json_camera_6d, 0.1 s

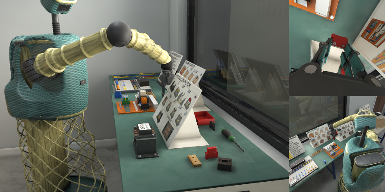R 149 15 1662, 6 99 8, 98 -7 16, 36. Base. Camera 565, -3 -96 -27
{"arm": {"position": [0.149, 0.015, 1.662], "rotation": [-0.167, -0.067, 0.984, 0.984, -0.075, 0.162], "gripper": 0.036}, "base": [0.000, 0.000, 0.000]}

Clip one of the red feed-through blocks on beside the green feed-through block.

{"arm": {"position": [0.108, -0.016, 1.671], "rotation": [-0.167, -0.067, 0.984, 0.984, -0.069, 0.163], "gripper": 0.026}, "base": [0.000, 0.000, 0.000]}
